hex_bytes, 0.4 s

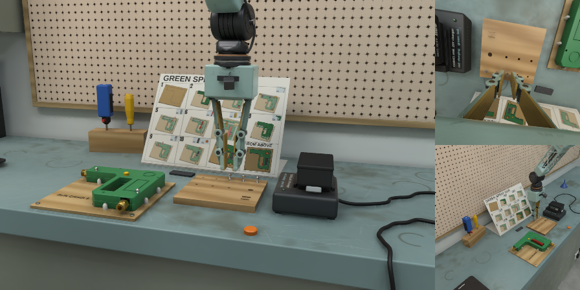R 36 279 973, 0 100 0, -97 0 26, 20. Camera 349, 0 24 97, 100 -1 0

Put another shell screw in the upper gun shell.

80D8098C4800800800E2E
